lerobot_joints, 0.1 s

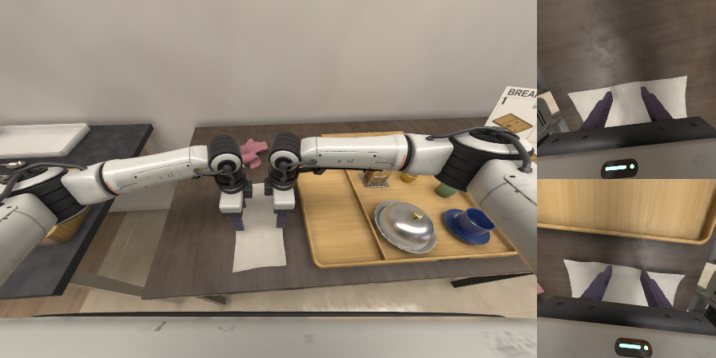R joints 78 19 -96 98 -103 82 170, 410 -35 856, 0 0 -100, -100 -2 0, 66. L joints 65 28 -81 106 -112 93 166, 400 85 856, 0 0 -100, 100 1 0, 66. Torso joints 400. Base. Head 0 52. Camera 145 0 1362, 62 0 -78, 0 -100 0
{"right_j1.pos": 78.0, "right_j2.pos": 19.1, "right_j3.pos": -95.9, "right_j4.pos": 98.3, "right_j5.pos": -102.8, "right_j6.pos": 82.3, "right_j7.pos": 169.6, "right_grip.pos": 52, "left_j1.pos": 65.2, "left_j2.pos": 28.3, "left_j3.pos": -81.2, "left_j4.pos": 105.9, "left_j5.pos": -111.5, "left_j6.pos": 92.7, "left_j7.pos": 166.2, "left_grip.pos": 52, "t1.pos": 399.7, "forward.pos": 0.0, "left.pos": 0.0, "turn_left.pos": 0.0, "pan.pos": 0.0, "tilt.pos": 51.7}

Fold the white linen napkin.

{"right_j1.pos": 77.9, "right_j2.pos": 19.0, "right_j3.pos": -96.0, "right_j4.pos": 98.1, "right_j5.pos": -102.9, "right_j6.pos": 82.1, "right_j7.pos": 169.6, "right_grip.pos": 52, "left_j1.pos": 65.0, "left_j2.pos": 28.6, "left_j3.pos": -81.3, "left_j4.pos": 105.9, "left_j5.pos": -111.7, "left_j6.pos": 92.4, "left_j7.pos": 166.0, "left_grip.pos": 52, "t1.pos": 399.6, "forward.pos": -0.1, "left.pos": 0.0, "turn_left.pos": 0.0, "pan.pos": 0.2, "tilt.pos": 51.6}
